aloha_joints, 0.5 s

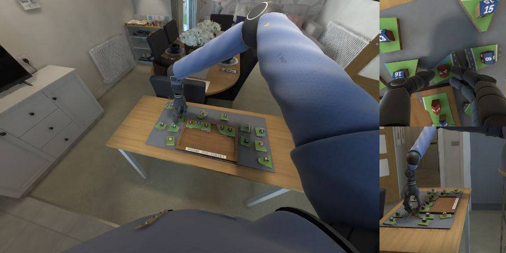R joints 102 4 -131 82 -52 17 -158, 832 59 55, 0 0 -100, 85 -53 0, 33, tips 0 -29 176, 15 27 178, -15 27 178. Torso joints 769. Base. Camera 135 -4 760, 63 -1 -77, -2 -100 0
[1.788, 0.065, -2.281, 1.428, -0.905, 0.302, -2.766, 0.22, 0.000, -0.029, 0.176, 0.015, 0.027, 0.178, -0.015, 0.027, 0.178, 0.769, 0.000, 0.000, 0.000]

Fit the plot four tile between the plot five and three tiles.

[1.776, 0.063, -2.285, 1.422, -0.898, 0.293, -2.767, 0.22, 0.000, -0.028, 0.176, 0.015, 0.027, 0.178, -0.015, 0.027, 0.178, 0.769, 0.000, 0.000, 0.000]
